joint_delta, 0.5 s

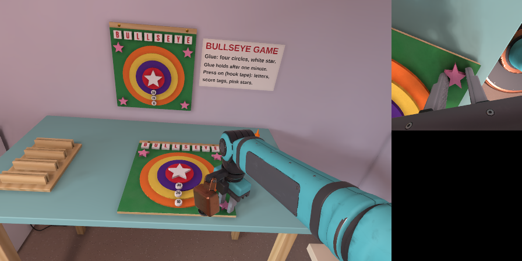R joints -29 -20 128 0 72 -113, 389 183 27, 0 0 -100, -62 -79 0, 29. Camera -145 188 600, 84 18 -52, 25 -96 8

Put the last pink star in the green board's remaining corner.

R503497489501514494521
